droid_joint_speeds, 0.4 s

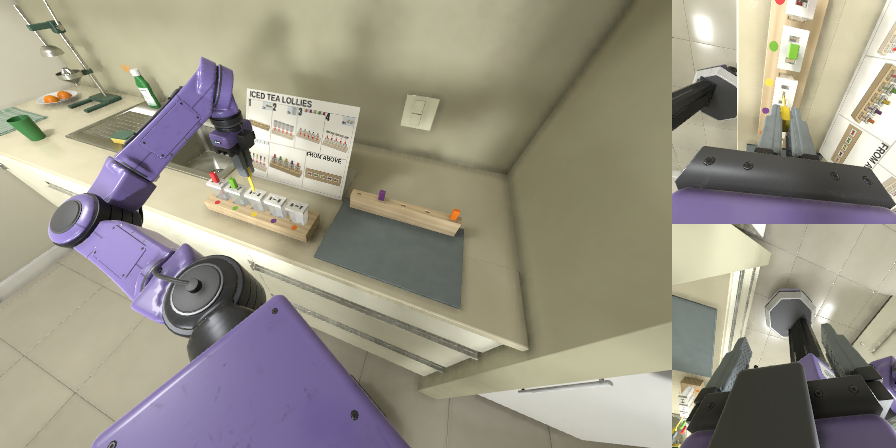R joints 150 63 74 120 79 141 -139, 328 -233 319, 0 0 -100, -57 -82 0, 94. L joints 98 114 106 106 32 149 45, 276 595 187, 0 0 -100, 91 41 0, 12. Torso joints 750. Head 46 50. Camera 103 56 562, 44 47 -77, 72 -69 0

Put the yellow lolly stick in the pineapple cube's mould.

[0.00, 0.00, 0.00, 0.00, 0.00, 0.00, 0.00, 0.00, 0.06, 0.01, -0.08, 0.02, 0.02, -0.05, 0.05, 0.91, 0.000, 0.00, 0.00]
